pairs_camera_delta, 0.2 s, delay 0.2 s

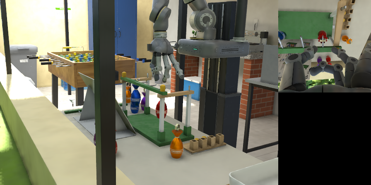R 99 -72 1381, 2 99 17, 45 14 -88, 44, tips 0 -35 176, 30 126 156, 0 32 178, -30 -25 119. Base. Camera 551, 1 -97 -23

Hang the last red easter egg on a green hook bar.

position x=-54 y=-23 z=-61 rotation rx=-0.2 ry=+23.4 rz=+5.1 thumb thumb_x=+0 thumb_y=+0 thumb_z=+0 index index_x=+0 index_y=+2 index_z=-2 middle middle_x=+0 middle_y=+0 middle_z=+0 ring ring_x=+0 ring_y=+0 ring_z=+0 | base forward=+0 left=+0 turn_left=+0.0
